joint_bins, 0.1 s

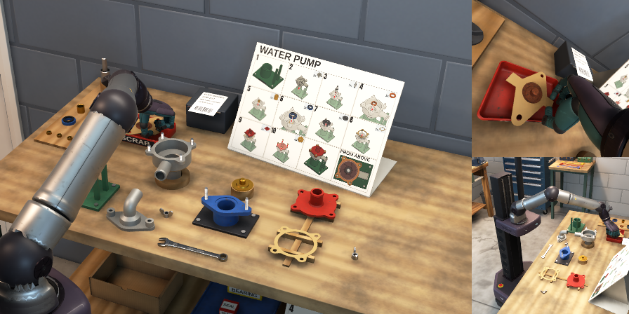R joints -7 59 40 61 -71 50 66, 715 273 25, 0 0 -100, 100 -7 0, 8, tips 18 29 107, 18 62 108, 6 43 73, -10 41 65, -21 40 59. Torso joints 599. Base. Camera -594 -1039 1187, 65 51 -56, 63 -78 2

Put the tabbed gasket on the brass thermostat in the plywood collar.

128 127 128 128 128 128 128 18 128 128 128 128 128 128 128 128 128 128 128 128 128 128 127 128 128 128 128
